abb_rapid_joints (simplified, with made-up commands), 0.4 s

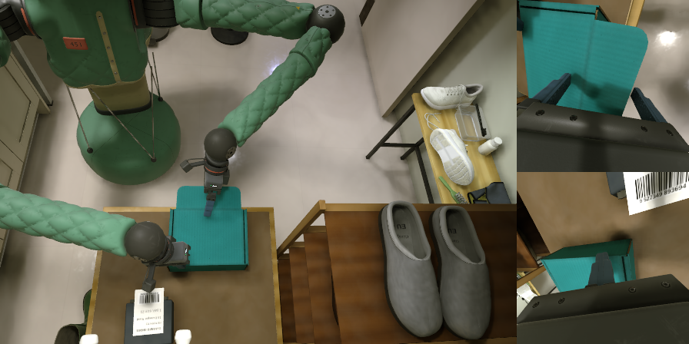R joints 93 14 -90 77 -87 71 76, 900 162 119, 15 31 -94, -20 -92 -34, 0. L joints 117 62 -119 122 -94 57 -44, 720 273 107, 36 -22 -91, -89 20 -41, 110. Torso joints 457. Base. Camera 1095 182 1133, -38 23 -90, 25 96 14
T_ROB_R: MoveAbsJ [93.4,13.8,-89.6,77.2,-87.1,71.3,76.4], v10, fine, tool0;
T_ROB_R: g_MoveTo 0.0;
T_ROB_L: MoveAbsJ [117.2,61.9,-118.7,121.9,-94.3,57.3,-43.6], v10, fine, tool0;
T_ROB_L: g_MoveTo 109.7;
Set_torso [457.1];
Set_base [0.0,0.0,0.0];

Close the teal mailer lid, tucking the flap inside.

T_ROB_R: MoveAbsJ [93.3,13.8,-89.7,77.2,-87.2,71.1,76.5], v10, fine, tool0;
T_ROB_L: MoveAbsJ [116.8,60.4,-117.4,119.4,-94.1,56.8,-44.4], v80, fine, tool0;
Set_base [-0.1,0.0,0.0];
